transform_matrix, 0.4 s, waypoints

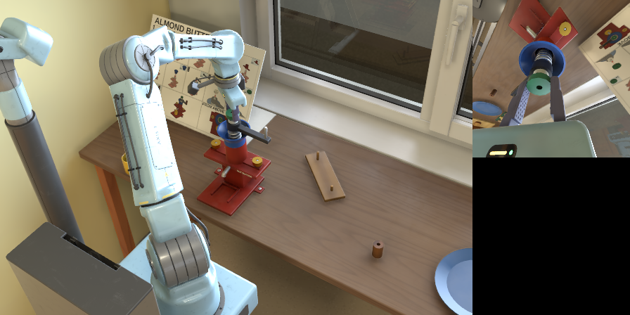R 525 203 264, 0 0 -100, 54 84 0, 35. Camera -475 -620 1295, 56 46 -68, 58 -81 -7
matrix: -0.843 0.538 0.001 0.525 0.538 0.843 0.001 0.203 -0.001 0.002 -1.000 0.264; gripper: 0.035

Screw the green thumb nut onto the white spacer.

matrix: -0.051 0.999 0.001 0.532 0.999 0.051 -0.001 0.190 -0.001 0.001 -1.000 0.264; gripper: 0.000
